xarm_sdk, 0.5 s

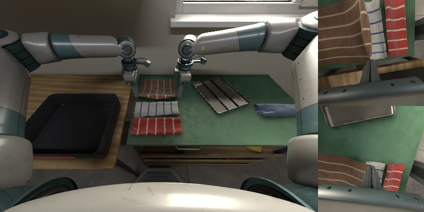R 564 -117 103, -7 0 -100, -100 0 7, 3. L 565 133 102, -7 0 -100, -100 0 7, 2. Base. Head 0 52. Camera 131 0 552, 61 0 -79, 0 -100 0
right.set_servo_cartesian([563.8, -117.1, 102.5, 175.9, 0.0, -90.1])
right.set_gripper_position(18)
left.set_servo_cartesian([565.2, 133.0, 101.6, 176.1, -0.2, -90.0])
left.set_gripper_position(15)
base.move(0.0, 0.0, 0.0)
head.move(0.1, 52.0)

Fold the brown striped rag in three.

right.set_servo_cartesian([549.4, -116.8, 102.1, 175.8, 0.0, -90.1])
right.set_gripper_position(35)
left.set_servo_cartesian([549.7, 134.1, 101.3, 176.0, -0.2, -90.0])
left.set_gripper_position(0)
base.move(0.1, -0.2, 0.0)
head.move(0.2, 52.0)
